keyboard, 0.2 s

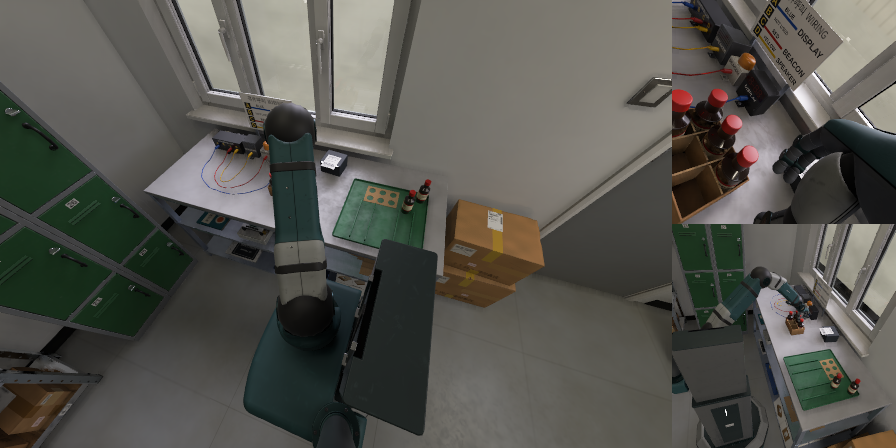R -141 674 786, 0 100 1, -10 -1 99, 42, tips 15 18 125, 24 75 126, 7 75 125. Base. Head -72 54. Camera 1606, 0 81 58, 100 0 0

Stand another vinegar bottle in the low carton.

> d55 s10 e5
